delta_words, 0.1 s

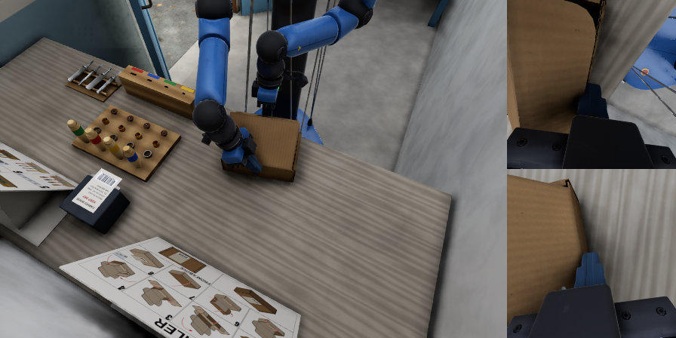R -2 702 422, 47 88 -9, -22 1 -98, 0. L 34 668 579, -2 99 -12, 19 12 97, 0. Base. Camera 770, -1 86 51, 100 1 0

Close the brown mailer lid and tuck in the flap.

R right 1 down 1 away 2 tipaway 0 open 1 L right 5 up 28 away 24 tipaway 0 B500500500
